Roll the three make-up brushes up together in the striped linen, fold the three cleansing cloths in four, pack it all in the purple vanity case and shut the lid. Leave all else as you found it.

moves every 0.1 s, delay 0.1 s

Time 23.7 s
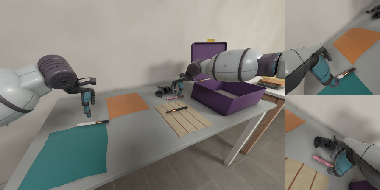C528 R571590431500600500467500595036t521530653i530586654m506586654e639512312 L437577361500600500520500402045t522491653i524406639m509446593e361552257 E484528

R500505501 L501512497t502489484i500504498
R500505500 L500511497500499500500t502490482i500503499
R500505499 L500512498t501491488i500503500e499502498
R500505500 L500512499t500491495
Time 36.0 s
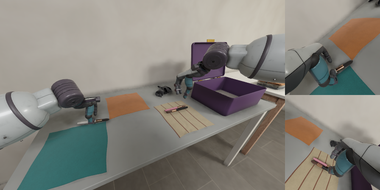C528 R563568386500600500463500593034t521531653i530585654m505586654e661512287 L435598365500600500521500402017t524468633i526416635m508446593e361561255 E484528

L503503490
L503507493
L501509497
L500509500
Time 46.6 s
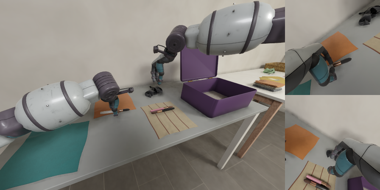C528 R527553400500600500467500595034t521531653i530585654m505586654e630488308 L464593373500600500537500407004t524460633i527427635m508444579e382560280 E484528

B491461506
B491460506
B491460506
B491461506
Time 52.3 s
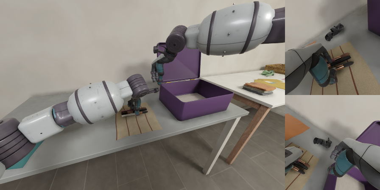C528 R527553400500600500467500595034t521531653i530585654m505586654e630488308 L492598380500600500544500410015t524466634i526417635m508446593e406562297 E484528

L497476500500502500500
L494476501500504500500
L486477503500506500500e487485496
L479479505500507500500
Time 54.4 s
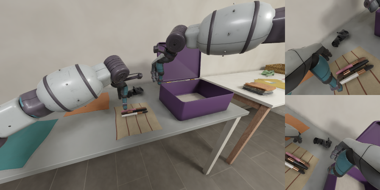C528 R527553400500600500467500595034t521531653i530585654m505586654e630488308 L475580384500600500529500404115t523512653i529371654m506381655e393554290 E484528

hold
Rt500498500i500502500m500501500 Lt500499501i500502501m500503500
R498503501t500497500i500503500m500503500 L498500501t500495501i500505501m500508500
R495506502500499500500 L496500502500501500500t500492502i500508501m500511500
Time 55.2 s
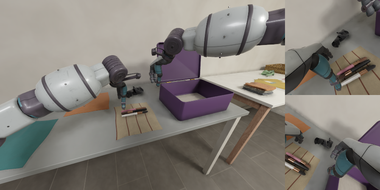C528 R525556401501600500466500594039t521528653i530588654m505588654e628489310 L473580386500600500527500404098t522503655i530383655m506385655e392554290 E484528

R492512503 L494501504t499498498i500510500m500511500e496500497
R492513503500498500500 L495503504500502499500t499495499i500510500m500511500
R492513503 L495503504501503500500t500491500i500511500m500511500
R493513503500498501500 L494503504500503500500t500490500i500511500m500511500
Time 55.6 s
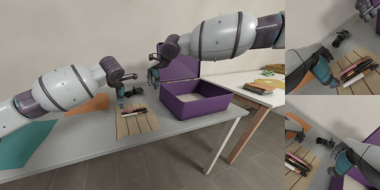C528 R521561403501600500463500593039t521528653i530588654m505588654e625490313 L471581387500600500524500403078t521496653i530396655m506399655e391554288 E484528

R493512503 L495503504500502500500t500489500i500511500m500505500
R493513502500498500500 L495503504500502500500t500489500i500505500m500505500
R493513502 L496503503500502500500t500489500i500505500m500503500
R494513502500498500500 L496504502500502500500t500489500
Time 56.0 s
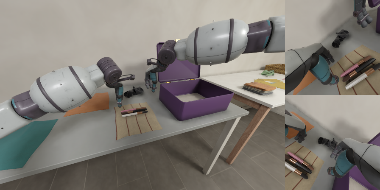C528 R518567404500600500461500592039t521528653i530588654m505588654e622491315 L468583389500600500520500402054t521483653i530409655m506409655e389554288 E484528

R494513502 L496504502500503499500t500499499i500505499m500502499
R495513502500498500500 L497504503500503499500t500501500i500501500m500501500
R495513502 L497503503501502500500t500499500
R496513502500499501500 L498504502501502500500t500498500i500501500
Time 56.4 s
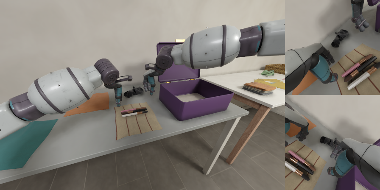C528 R516573404501600500459500591039t521528653i530588654m505588654e620493318 L467584390501600499516499401044t521477653i530413654m506412654e388556286 E484528

R496514502500499501500 L498504502500502500500t501494499i500503499m500502499
R496514502500498500500 L498504502t500497500i500499500m499500500
R496514502 L498504502500501500500i500498500m500499500
R496514501 L498505501
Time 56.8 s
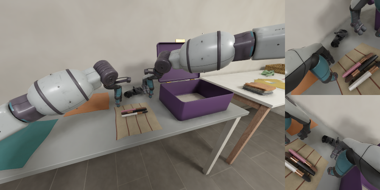C528 R514578405500600500457500590039t521528653i530588654m505588654e619495320 L466586391500600500514500401039t522472653i530414654m506413654e388557286 E484528

R497514501 L498505501
R497514501e498508505 L499506501500501500500
R497514501500499500500 L499507502
R497515501 L499507502
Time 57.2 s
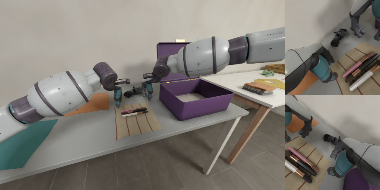C528 R513584406500600500456500590039t521528653i530588654m505588654e617497322 L465588391500600500513500401041t522472653i530412654m506411654e387558285 E484528

R498514501 L499507501
R498511500 L499506500
R499509500 L500504500
R499507500 L500503500
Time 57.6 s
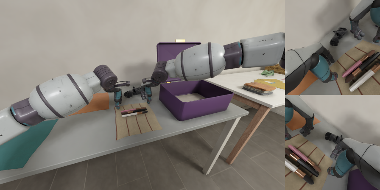C528 R511590406500600500456500590039t521528653i530588654m505588654e616500323 L465591392500600500512500401041t522472653i530412654m506411654e387560285 E484528

hold
hold
hold
hold
hold
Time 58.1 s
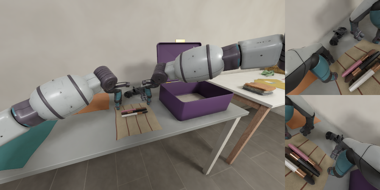C528 R511592406500600500456500590039t521528653i530588654m505588654e615501324 L465592392500600500512500401041t522472653i530412654m506411654e387560285 E484528

R501504500 L500504500
R501508500 L500507500
R500510501 L500510500
R500509501 L500509500e498501499
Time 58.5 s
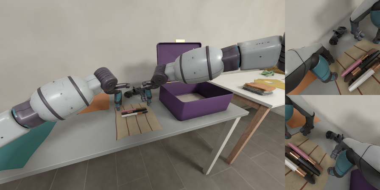C528 R511594406500600500456500590039t521528653i530588654m505588654e615501324 L465594392500600500512500401041t522472653i530412654m506411654e387561285 E484528

R500506500
hold
hold
L500500500
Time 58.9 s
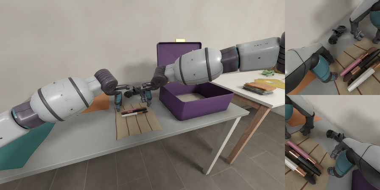C528 R511596406500600500456500590039t521528653i530588654m505588654e615502324 L465595392500600500512500401041t522472653i530412654m506411654e387561284 E484528

hold
R500501500 L500502500
R500502500 L500502500
R500503500 L500503500
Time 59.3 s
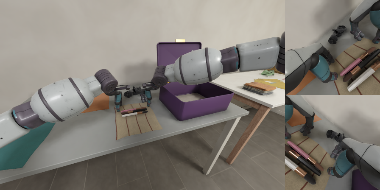C528 R511596406500600500456500590039t521528653i530588654m505588654e615502324 L465596392500600500512500401041t522472653i530412654m506411654e387561284 E484528

R500504500 L500503500
R500504500 L500503500
R500503500 L500503500
R500502500 L500503500
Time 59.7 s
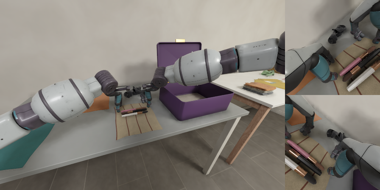C528 R511597406500600500456500590039t521528653i530588654m505588654e615502325 L465597392500600500512500401041t522472653i530412654m506411654e387561284 E484528

R500503500 L500503500
Rt501499500 L500504500
Rt501501500i500499500m500499500 Lt500499500i500501500m500502500
R500504501t501503500m501500500 Lt500497500i500502500m500501500
Rt501509499i499495499m501498500 Lt501489498i500507499m500504499
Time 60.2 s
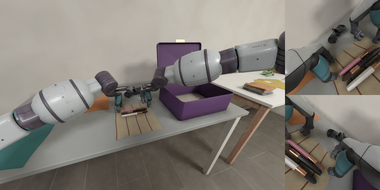C528 R511597406500600500456500590039t521529653i530587654m505588654e615503325 L465597392500600500512500401039t521472653i530412654m506412654e387562284 E484528

Rt502515497i499491498m500496499 Lt501481496i500511498m500506498
Rt502520495i500488497m500494498 Lt502478495i500513497m500507498
R500503501t502519495i500489498m500493499 Li500510498m500506499
Rt501510498 Lt500495499i500505499
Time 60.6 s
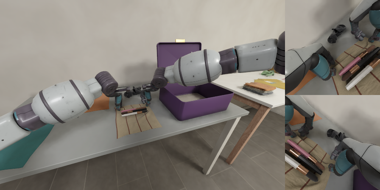C528 R511598406500600500455501590015t523545650i530577652m506583652e614503325 L465598392500600500512500401011t523452649i530424652m506419652e387562284 E484528

R500502500t500501500i500499500 L500502500t499503502i500500501m500502501
R500503500t499495502i500502501 L500503500t499507503i500497502
Rt499493503i500503502m500500501 Lt499507503
Rt499493503i500504502m500501502 Lt499505502m500500501
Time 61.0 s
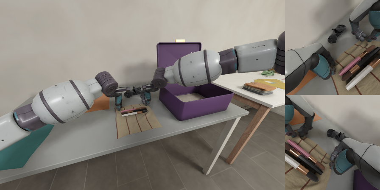C528 R511598406500600500456500590008t523548649i530574652m506579652e614503325 L465598392500600500512500401009t522453651i530426653m506422653e387562284 E484528

Rt499494502 Lt499505502i500497501
Rm500500501
Rt499495502i500503501m500501501 Lt499506502i500496501m500499501
Rt499492502i500505501m500502501 Lt499509502i500495501m500497501
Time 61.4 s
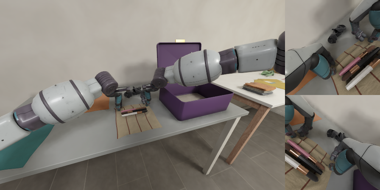C528 R511598407500600500456500590014t522544651i530576653m506579654e614503325 L465598392500600500512500401011t522455651i530424653m506422654e387562284 E484528

Rt499490502i500506501m500503501 L500504500t499511502i500494501m500496501
Ri500505501 Lt499511502i500495501
Rt500490502i500504501 Lt500511501i500496501m499497500
Rt500490501i500504501m499502500 Lt500510501i500497501m499497500
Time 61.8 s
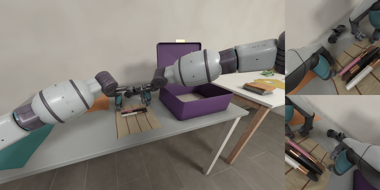C528 R511597407500600500456500590021t521539652i530580654m506581654e614503325 L465597392500600500512500401021t522461653i530419654m506419654e387562284 E484528

R501504500t500490501 L500504500t500510501
Rt500496501i500500501m500499500 Lt499504501i500499500m500501500
Rt500504500i500498500 Lt500498500i500501500m500501500
Rt501512498i500494498m500496499 Lt500490498i500506498m501503499
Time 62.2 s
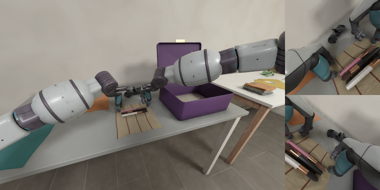C528 R511597406500600500456500590027t522534653i530581655m506582654e615503325 L465597392500600500512500401027t522466653i530419654m505417654e387562284 E484528

Rt501518495i500490496m500495498 Lt501484496i500510497m501505498
Rt501517495i500490497m500495498 L499503502t502480494i500512496m500506498
Rt501513496i500493498m500496499 Lt502482494i500510497m500506498
Ri500496499 L500502500i500507498m500504499
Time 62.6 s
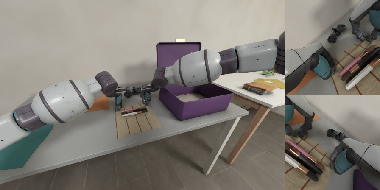C528 R511598406500600500456500590002t523551649i530571651m506576652e615503325 L465598392500600500512500401002t523449649i530430651m506423652e387562284 E484528

Rt500503500i500497500 Lt500494498i500505499
R500502500t500501500i500498500 Lt500496500i500504500m500501501
R500503500t500498502i500500501m500500501 L500503501t500500501i500503500
Rt499496502i500501501 Lt500503502i500501501m500499502
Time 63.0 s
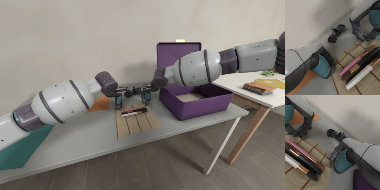C528 R511598406500600500456500590001t523552649i530571652m506575652e615503325 L465598392500600500512500401000t522447649i530430652m506426652e387563284 E484528

R500504500500499500500t499495502i500502501 Lt500504502i500500501m500500501
Rt499495501m500500501 L500504500t500504502i500499501m500499501
Rt499494502i500503501m500501501 Lt500504502i500497501
R500504501t499492503i500504502 Lt499508503i500495502m500499502
Rt500495502i500504502m500502501 Li500495502m500500501
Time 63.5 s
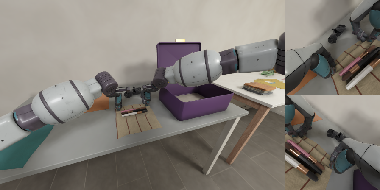C528 R511598406500600500455500589004t522549651i530571653m506574653e615503325 L465598392500600500512500401002t522451651i530431653m506426653e387563284 E484528

Rt500501500i501500500m500499500 L500504501t499509502i500495502m500500501
Rt501507498i500496498m500497499 Lt499509502i500496501
R500504500t501508498i500495498m500496499 Lt500504502i500499501m500501501
Rt501513495i499492497m500495498 L500504500t500499500i500501500m500501500
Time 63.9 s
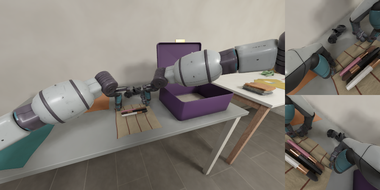C528 R511598406500600500455500589004t522548652i530572653m506574653e615503325 L465597392500600500512500401009t521456653i530427654m506426654e387562284 E484528

Rt501512496i500493498 Lt501494499i500504499m500502499
Lt501491497i500507498m500503498
R500503501t502513495i500491497m500498499 Lm500503499
Rt502515494i499489497m500497500 Lt501489497i500507498m500504499
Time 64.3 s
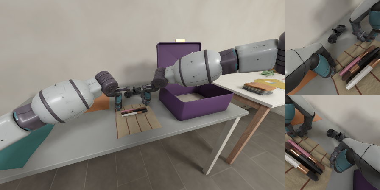C528 R511598406500600500455500589000t522553650i530570653m506570652e615503325 L465597392500600500512500401002t522452652i530431654m506428654e387562284 E484528

Rt502516493i499488496 Lt502486495i500509497m500504499
Lt502482493i499512495m500505498
Rt503517493i500488495m501497499 Lt503481492i499513494m500505498
hold
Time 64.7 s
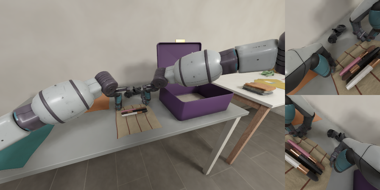C528 R511598406500600500455500589000t521553650i529569653m506567652e615503325 L465598392500600500512500401000t521446651i530432654m506433652e387563284 E484528

R500504501 L500504501i500514495
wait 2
Lt503483493
hold
Li498513494
R500502500500501500500 L500502500500501500500m500504498
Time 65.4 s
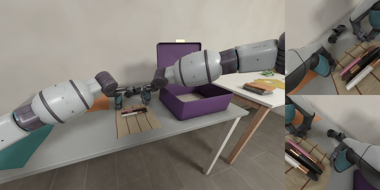C528 R511598406500600500455500589000t522553650i530569653m507567652e615503325 L465598392500600500512500401000t521446650i531434654m506433652e387563284 E484528

R500500500501501500500 L500499500501501501500
R500496500502500500500 L500496500502500501500t504483493
R500492500503500501500 L500492500503500501500
R501490499504500501500 L500490499504501502500
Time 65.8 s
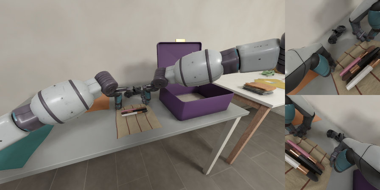C528 R511597406500600502455498589000t522554650i530570653m507567652e615502324 L465597392500600502512502401000t520445650i530433654m505434652e387562283 E484528

R501490499506500502500 L501490498506501502500
R501491497508500502500 L502492497508500502500
R501492496509500502500 L501493496509500502500
R501493495508500502500 L501493495508500503500
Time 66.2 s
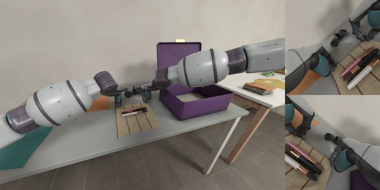C528 R512593406497599512456488589000t522553650i530570653m507567652e619502322 L465593391497599512511512401000t520445650i530433654m505433652e385562282 E484528

R501494495507500503500 L501494495507500503500e494498495
R501496496506500502500 L502496496506500502500
R501497497504500501500 L501497497504500501500
R500498499502500501500
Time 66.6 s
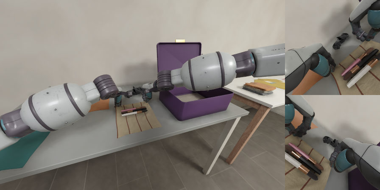C528 R512590404494597522456478587000t522553650i530570653m507567652e624505320 L465590390493597522510523403000t520445650i530433654m505433652e382562280 E484528

hold
hold
hold
hold
hold
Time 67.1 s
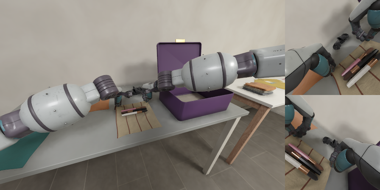C528 R512590404493597523456477587000t522553650i530569653m507567652e625505320 L465590390493597523510523403000t520445650i530433654m505433652e382562280 E484528

R499501504496500498500 L499500504496499498500
R498501508492500496500 L498499509492499497500
R496500512489500496500 L496499513489500497500
R496501513488500497500 L495501513488500497500
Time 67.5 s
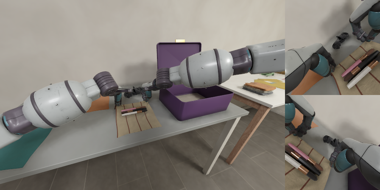C528 R512590406496599515456485588000t522553650i530570653m507567652e622503321 L465590392496599515511516402000t520445650i530433654m505433652e384561281 E484528

R497502513489500497500 L496502513490500497500
R497503511491500497500 L498503511491500497500
R497504508493500498500i499487495 L498505508493500498500e508495507
R498506506495500499500 L498506506495500499500
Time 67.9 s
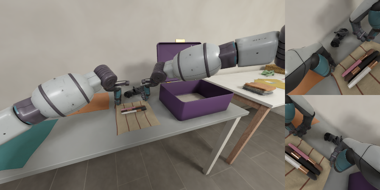C528 R510591410501600500455500589000t522554650i530570653m507567652e612498324 L464591396500600500512500401000t520445650i530433654m505433652e388559286 E484528

R499507503497500499500 L498507503497500499500
R500507500498500499500 L500507500498500499500
R501506497498500499500 L501507497498500499500
R502506495498500500500 L502506495498500500500
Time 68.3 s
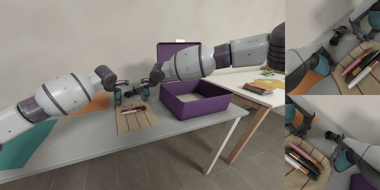C528 R510594411502600495455505589000t521554650i529570653m507567652e609500326 L463594397502600495512495401000t520445650i530433654m505433652e390559287 E484528

R503505493499500500500 L502505493
R503505491 L503504491
R502504490 L502503490
R502502491 L502502491
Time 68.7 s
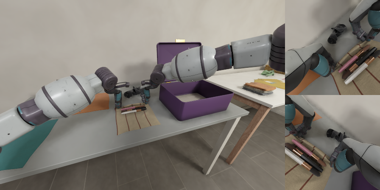C528 R511596408502600494455506589000t521554650i529570653m507567652e610500326 L464596393502600494511494401000t520445650i530433654m505433652e389560286 E484528

hold
R501500499 L501501499499500499500
R500501500499500500500
L500501500
